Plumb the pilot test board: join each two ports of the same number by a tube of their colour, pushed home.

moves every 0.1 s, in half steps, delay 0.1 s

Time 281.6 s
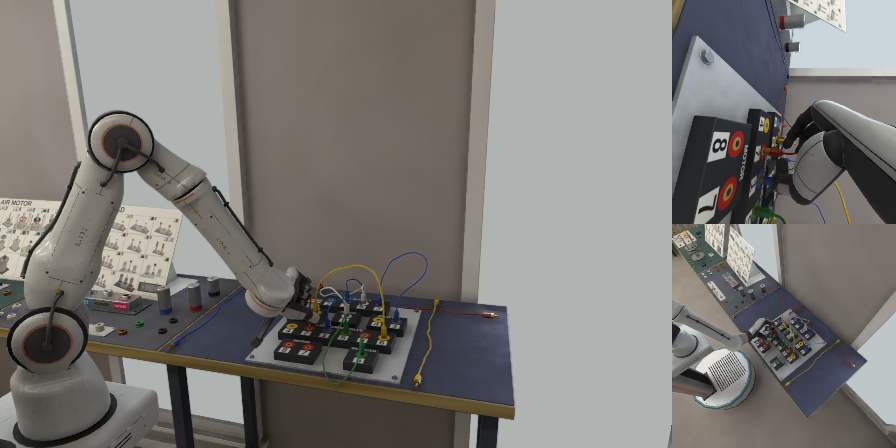C515 R480642546561562549445489583010t524545655i525588657m509563600r486557589l469556580e405520462

R500492500499500506500m499500503r500500503l500500503
R498496500m500500503
Rm500500502r500500502l500500503
Rm500500502
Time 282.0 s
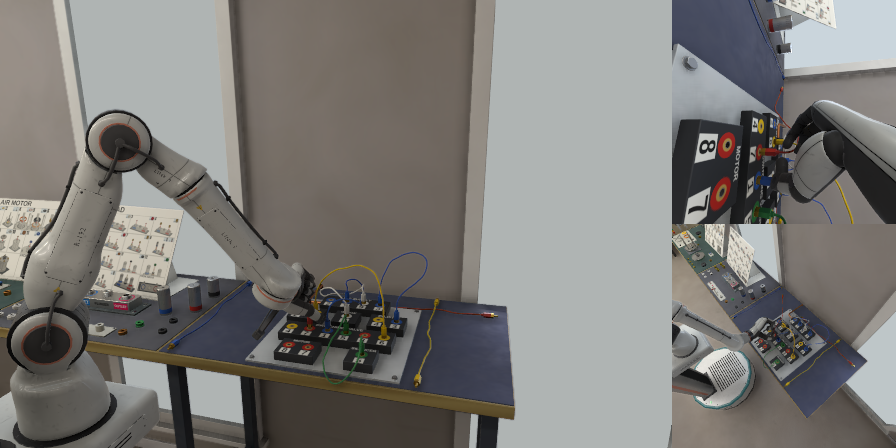C515 R480641546557566548446486583008t524546655i525588657m509562604r486557593l469555583e404520462

hold
Rt500503500i500497500
R498498500t500505500i501495500
R496498501i501495500
Rt500504500i501494500
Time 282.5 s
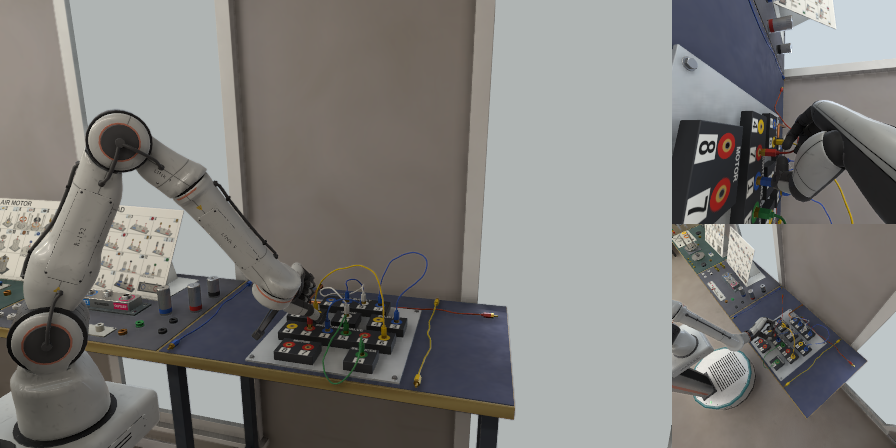C515 R480641546557566548446486583003t525549655i526585657m509562606r486557594l469555585e404520462

Ri500494500
R500502498t500503500i500494500
R498506499t500504500i500494500
R498508499t500504499i501494499
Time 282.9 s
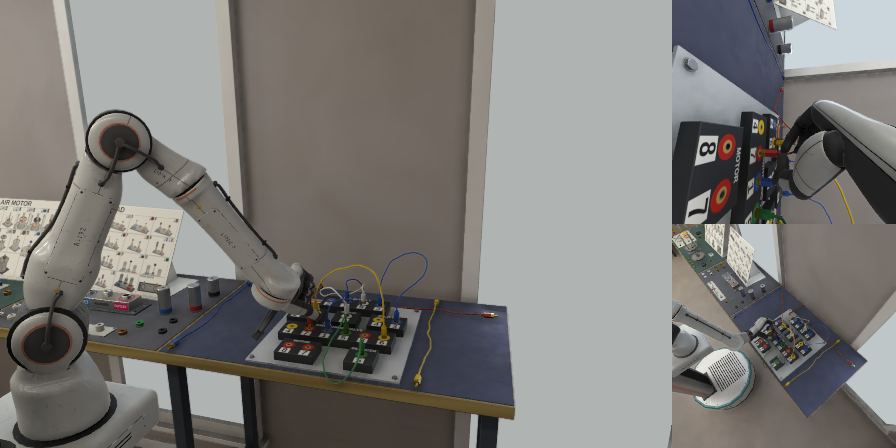C515 R480641546557566548446486583000t525553655i526578658m509562606r486557594l469555585e404520462

R498506499t500504500i501494499
R497506497t500504500i501494498
R497508495t501504500
R495514495t501501500i500498499
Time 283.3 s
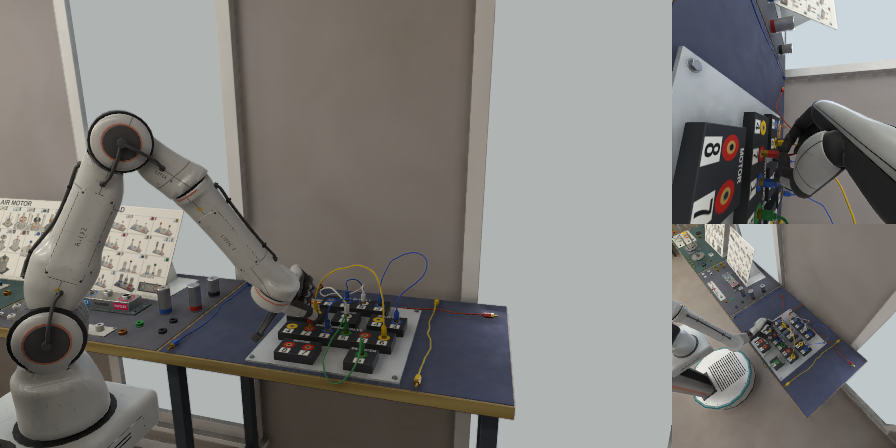C515 R480642546557566549446486583000t523556655i526575658m509562606r486557594l469555585e405521462

R495518497t503512493i503486492m500500498r500500498l501500498
R495524497t505524485i506475483m500499495r500500496l501501496
R497528497t506533477i506467474r500500496
R497528497t505532478i504469476m500500495r500500496l501501496
